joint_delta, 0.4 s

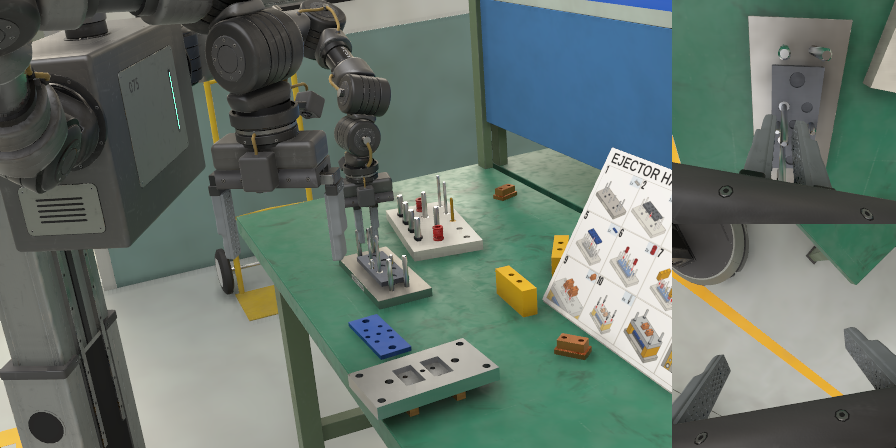R joints 149 51 -136 123 -76 31 -111, 411 -389 1221, 0 0 -100, 99 -13 0, 110. L joints 88 61 -118 123 -65 -17 75, 367 387 912, 0 0 -100, 96 29 0, 17. Torso joints 836. Base. Camera 646 -1220 1568, -19 91 -36, 98 16 -11

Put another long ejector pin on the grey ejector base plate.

R500500500501500500500500 L594531536558410580540500 B500500500
